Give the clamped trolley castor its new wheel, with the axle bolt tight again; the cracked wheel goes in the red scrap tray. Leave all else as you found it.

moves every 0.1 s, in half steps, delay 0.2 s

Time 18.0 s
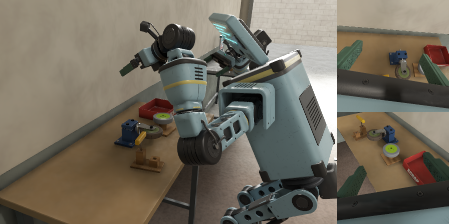C522 R555577580422541454441472576110e624608655 L474553470437554556561490578110e525592408

hold
R500496500 L500496500
R502484500e500486498 L502484500e498486500
R502468500e501470496 L502468498e498472500
R502454498500500502500e503456495 L504452497500500502500e500458500
R500446498e499450496 L504446497e502450500
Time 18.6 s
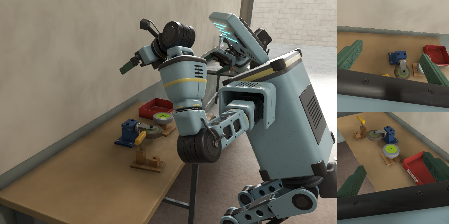C522 R555574580422541454441472576110e623607655 L474550470437554556562490578110e525590408

R500452500e501454496 L502452500e502454498
R502460500502500500500e505460495 L500460500502500500500e504460497
R502460500e511460494 L500460498e506462497
R500454500500500502500e513456494 L502456498e505456495
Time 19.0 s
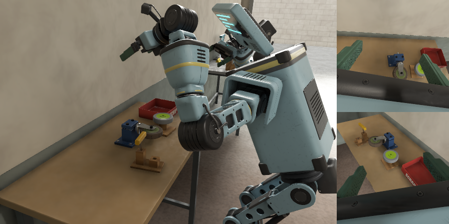C522 R555565580421541454441471575110e624597654 L475541469437553556562491578110e525580408

R500458500e515458493 L502456500e507456495
R500460500e515458493 L500458500500500502500e507456495
R500460500e515458492 L500460500e509456494
R500462500e519462491 L500464500e509456494
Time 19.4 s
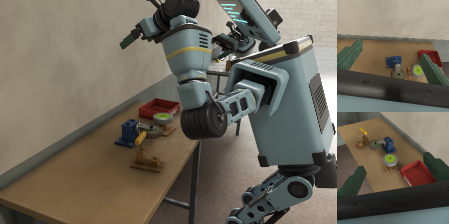C522 R555555579421541454441470575110e626588653 L475531469437553557562490578110e527571407

R500466502e522462488 L498466500e509456492
R499476504500500498500e528470487 L496476503498500498500e509462494
R497492505497500496500e523484490 L495492505497500496500
R494504503 L495504505
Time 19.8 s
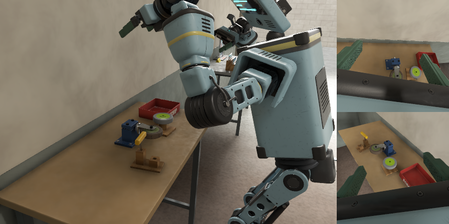C522 R555546580421541454441471575110e630579651 L475522469437553557562490578110e529561406

hold
L500496498
hold
hold
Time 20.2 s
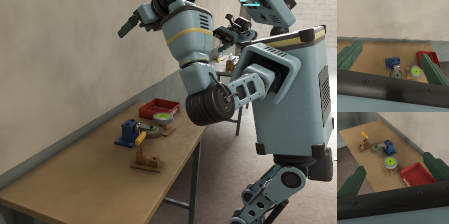C522 R554547580422541453440473576110e633578649 L474523470437554556562490578110e529559405

B498498500
B491492500
B482484500
B473477500
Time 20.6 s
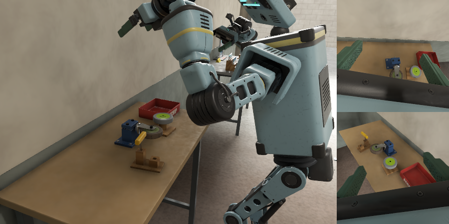C522 R555547580422541453440472575110e633577650 L474523470437554556562490578110e530559405

B467472500
B464469500
B465469500
B469473500
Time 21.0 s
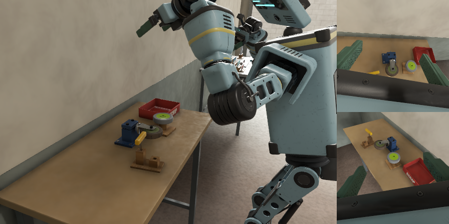C522 R568546581422541453440472575110e646577651 L488522471437554556562490578110e543559407

B475478500
B482485500
B492493500
hold
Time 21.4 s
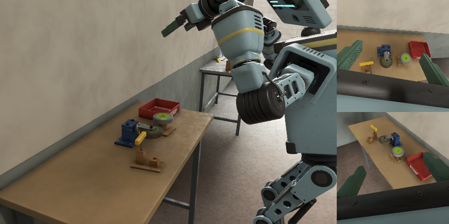C522 R589546583422541453441472575110e665577652 L508522473437554556562490578110e561559408

hold
hold
hold
hold
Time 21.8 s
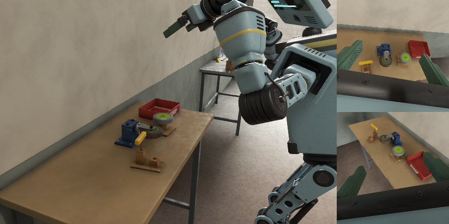C522 R589546583422541454441472576110e667577653 L508522473437554556562490578110e564559409

hold
hold
hold
L500500500
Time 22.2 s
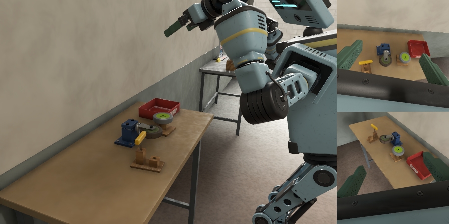C522 R589546583422541453441472575110e667577653 L509522473437554556562490578110e564559409

L500502500
L496506501500498498500
L494510503499496496500
L492512503499496494500
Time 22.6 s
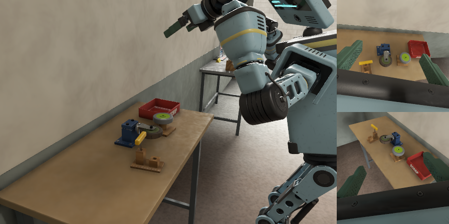C522 R589546583422541453441472575110e667577653 L509523473437554556562490578110e564559409

L492514503501494492500e495500505
L490518504501492492500e491506508
L487522506501492492500e495502505
L485528507498492490500e495502505
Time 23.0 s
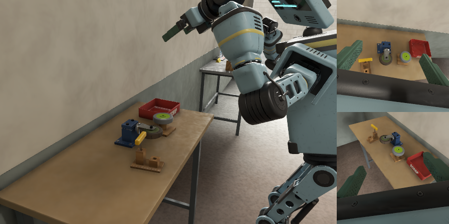C522 R589546583422541454441472575110e667577653 L507525474438557554558487581110e564559409

L487526506498490488500e495498505
L487532508498488488500e495502505
L485532508498488488500e491504508
L483534509498486486500e491500508
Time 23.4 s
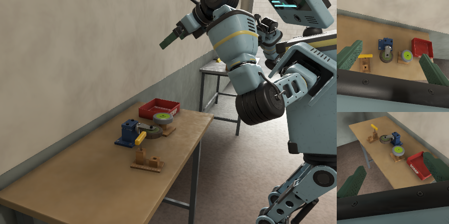C522 R589546583422541453441472575110e667577653 L504531475439562550552484584110e562559410

L483536509498486486500e491502508
L485534507498484488500e493498507
L485542508496484486500e489502510
L487536508496484488500e493496507
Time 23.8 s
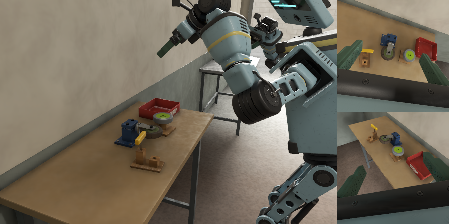C522 R589546583422541454441472575110e667577653 L501539477441569541540481590110e561559412

L487540508496484488500
L487538506496482488500e489500510
L487540506494482489500e489498510
L488536504494480491500e491494509
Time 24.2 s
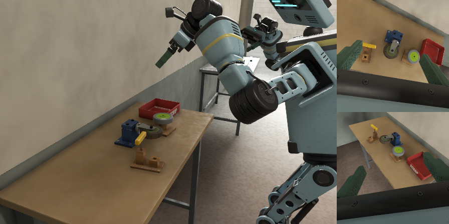C522 R589546583422541454441472575110e668577653 L498547479443575532527480594110e559559413

L488532504495480493500e493492507
L490538504493482493500e491496509
L490536502493482493500e491494509
L490532500493480495500e493492507
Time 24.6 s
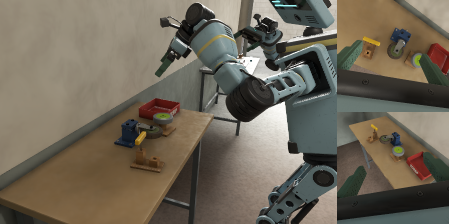C522 R589546583422541453441472575110e668577653 L495555480444580520511483598110e557558416

L492532499493480495500e493492507
L493528497493482497500e493496507
L493524495492484499500e495494505
L495526495492484499500e495494505
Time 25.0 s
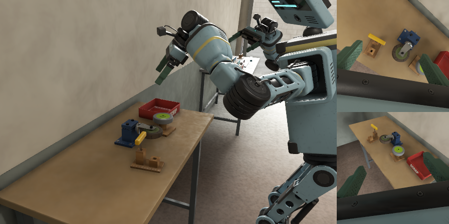C522 R589547583422541454441472576110e667577653 L493562480445583509498488599110e555557417

L495520495494484499500e493492509
L495518495494484499500e493492509
L495518493494486501500e497492505
L497518492494488501500e497494505
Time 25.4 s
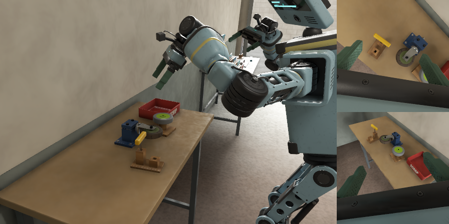C522 R589546583422541454441472575110e667577653 L492567479446584497484494599110e554556419

L496514490494488501500e497494505
L497510492496488503500e498494502
L497510494496490503500e497494505
L497508494496494501500e497496505
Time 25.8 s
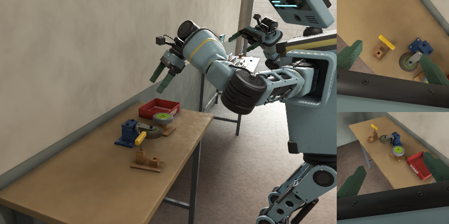C522 R589546583422541454441472575110e668577653 L491570477446583488475498597110e553554420

L499504496498496500500e498498502
L499504496498496500500e500496500
L499504496498496500500
hold
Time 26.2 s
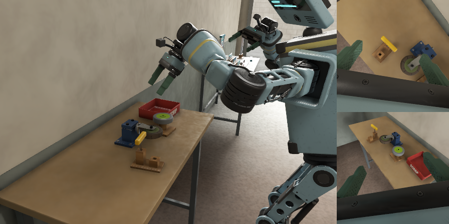C522 R589546583422541454441472575110e667577653 L491572476446582483470500595110e553554420

hold
hold
L492526499485532484460
L485552496468566467460
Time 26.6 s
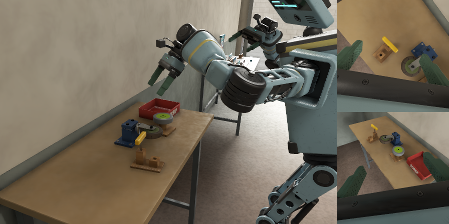C522 R589546583422541453441472575110e667577653 L491572475446582482469500595110e553553420

L481566495463584461460
L481566495468588463460
L481566495472588464464
L481564497474590464500
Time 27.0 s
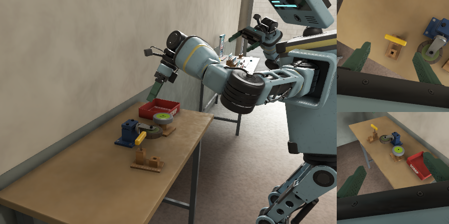C522 R589546583422541454441472575110e667577653 L487583475458590487518522596075e553554420

L481562497478594467500
L481564495485596468500
L483562495489594469500e485504521
L483562495494594473500
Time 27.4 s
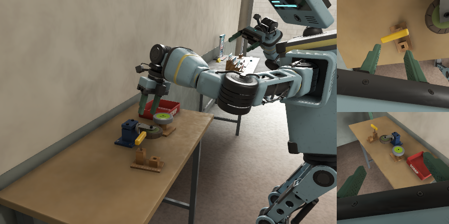C522 R589546583422541454441472575110e667577653 L483597474476597493579523557046e550557423

L483558497498592476500
L485556494500588476500
L489538498501562484500
hold
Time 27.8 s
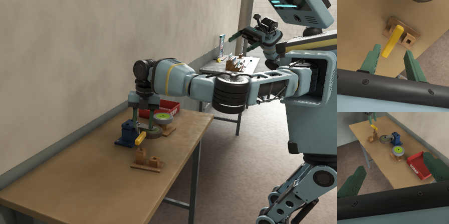C522 R589546583422541454441472575110e667577653 L480610473495600499600505493046e547559428

L500500500
hold
hold
L498522500
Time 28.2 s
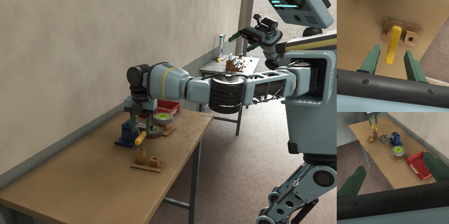C522 R589546583422541454441472575110e667577653 L479614472500600500597500474046e545560432

L498548500
L500564500500502500500
L498564500
L498552500
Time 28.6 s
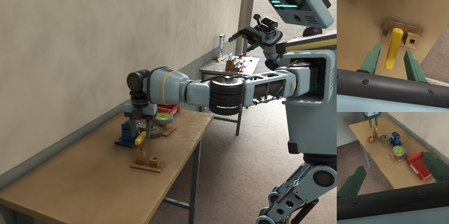C522 R589546583422541453441472575110e667577653 L479619472500600500597500474046e545562432

L500536500
L500518498
hold
L500500500
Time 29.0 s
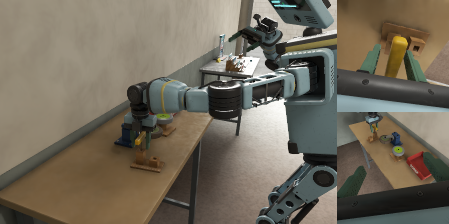C522 R589546583422541454441472575110e667577653 L479630472500600500596500473046e545565433

hold
L500500500500500500460
L500500500500500500460
L500500500500500500460
L500500500500500500473
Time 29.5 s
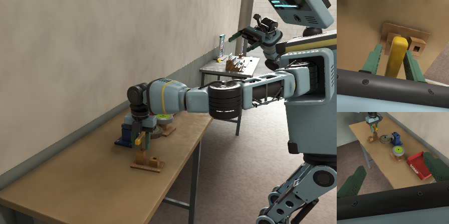C522 R589546583422541454441472575110e667577653 L479631472500600500596500473042e545565433

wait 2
L500498500
L500476500500520500500
L500446500500548500500
L500416502500574500500
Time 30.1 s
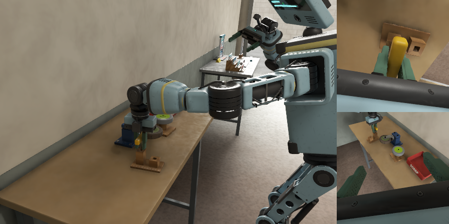C522 R589546583422541453441472575110e667577653 L479631472500600500596500473018e545565433

L503400504498592500500
L505408515498600500500e495468507
L508426535500602500500
L514454563500602500500
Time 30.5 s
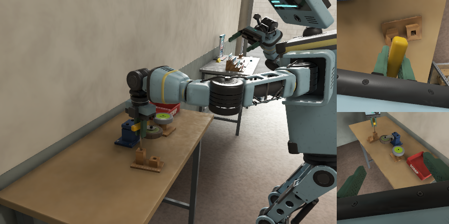C522 R589546583422541453441472575110e667577653 L479615473500600500571500430018e545561432

L520480586498602500500
L523494604498602500500
L523500608500602500500
L522504598500592500500
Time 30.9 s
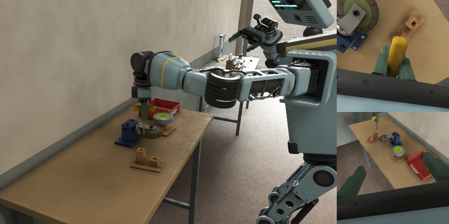C522 R589546583422541453441472575110e667577653 L481604482500600500513500401018e542557437

L519504578500574500500
L512502549500546500500e491494530
L505500517502518500500
L500498502
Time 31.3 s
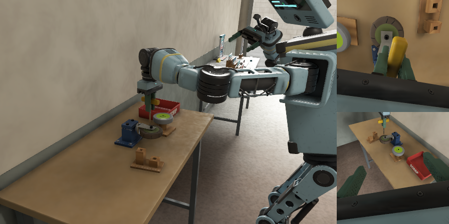C522 R589546583422541454441472575110e667577653 L486604505500600499441499419018e538558449

hold
hold
L500508500
L500518500498500500500
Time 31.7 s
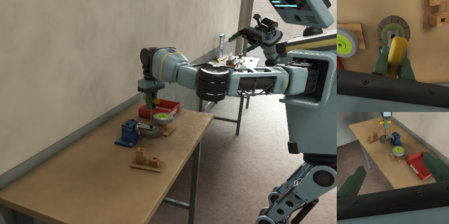C522 R589546583422541453441472575110e667577653 L487604508500600500434500425018e537557450

L500520500
L500516502
L501508504
L503504506
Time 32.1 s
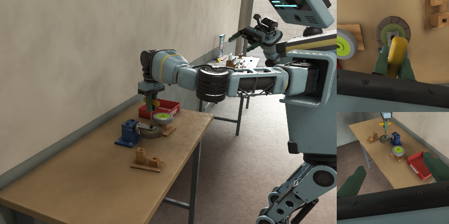C522 R589546583422541453441472575110e668577653 L487607508500600500434500425018e537558450

L499504504
L492504503
L492504499
L495504495
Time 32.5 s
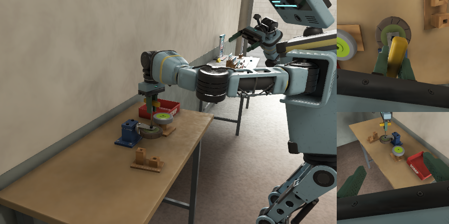C522 R589546583422541453441472575110e667577653 L487608508500600499434499425018e537558451

L501502494
L505502495
L504504497
L500506502500498498500
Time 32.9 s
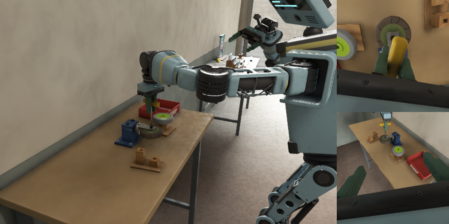C522 R589546583422541454441472576110e668577653 L487608508500600500434500425018e537559450

L498506502500468498500
L500506500500432498500
L500506500500412498500
L500506500500406498500
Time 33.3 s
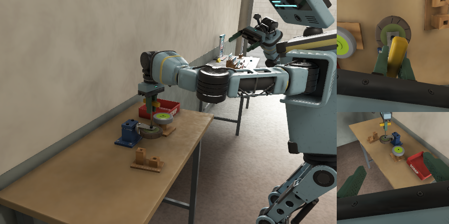C522 R590546583422541453441472575110e667577653 L487608508499600500442500419018e537559450

L500506500500398498500
L500506500500390500500
L500504500500384500500e500498498
L500498500502384500500
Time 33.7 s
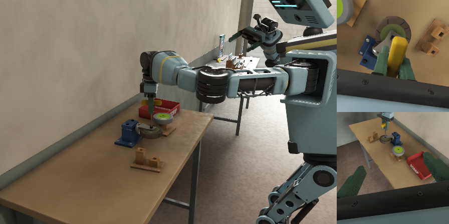C522 R589546583422541453441472575110e668577653 L486608508500600500506500400018e537559450

L500498500502380500500
L500498500500382500500
L500498500500384500500
L500498500500384500500
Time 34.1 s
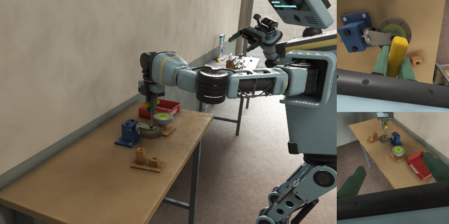C522 R589546583422541454441472575110e667577653 L487609508500600500579500439018e537559450

L500498500502386500500
L500498502500386502500e502496498
L500498502500384502500
L500498502500384500500
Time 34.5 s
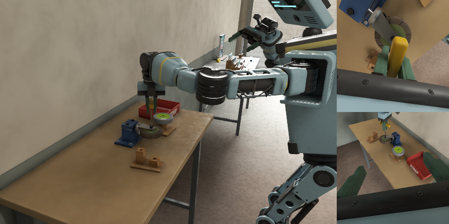C522 R589546583422541453441472575110e667577653 L487608508501600500598499520018e537560450

L500500502500384500500
L500500502500386502500
L500500502500386502500
L498500500502384500500e500496498
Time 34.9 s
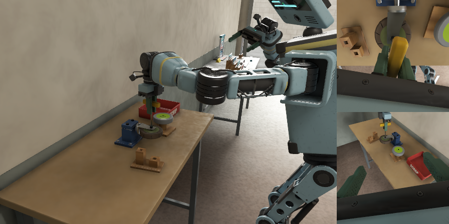C522 R589546583422541453441472575110e667577653 L487608508501600499558500581018e537560450

L498500500502386500500
L498500500500386500500
L498500502498384500500
L498500500498386500500
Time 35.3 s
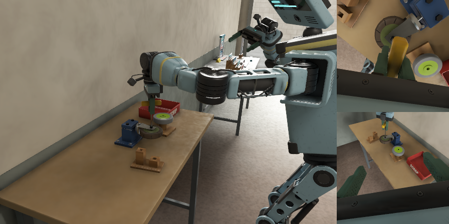C522 R589546583422541454441472575110e667577653 L487608508501600500467500594018e537560450

L500500500500384502500
L500500500500386502500
L498500500500384500500
L498500500500388500500
